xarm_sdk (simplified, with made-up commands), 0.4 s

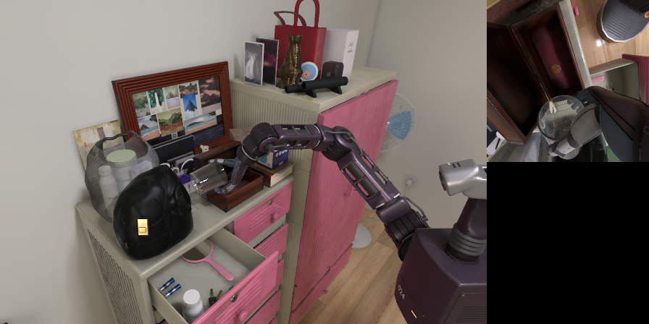R 620 -297 1222, 93 -26 -26, -23 17 -96, 73, tips 12 -2 105, 18 86 105, 3 83 106, -10 81 102, -23 81 89. Camera 561 464 1688, -3 -87 -49, -100 3 1
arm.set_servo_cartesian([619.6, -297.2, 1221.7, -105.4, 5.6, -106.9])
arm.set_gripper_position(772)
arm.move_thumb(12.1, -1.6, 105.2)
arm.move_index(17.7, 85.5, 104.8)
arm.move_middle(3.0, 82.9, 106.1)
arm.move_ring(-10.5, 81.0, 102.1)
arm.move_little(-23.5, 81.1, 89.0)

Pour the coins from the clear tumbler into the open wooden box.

arm.set_servo_cartesian([619.7, -299.1, 1218.2, -106.4, 10.0, -112.8])
arm.set_gripper_position(615)
arm.move_thumb(14.0, 26.8, 106.0)
arm.move_index(17.7, 68.0, 107.7)
arm.move_middle(2.8, 64.8, 105.4)
arm.move_ring(-10.4, 80.5, 102.1)
arm.move_little(-23.5, 81.2, 88.9)
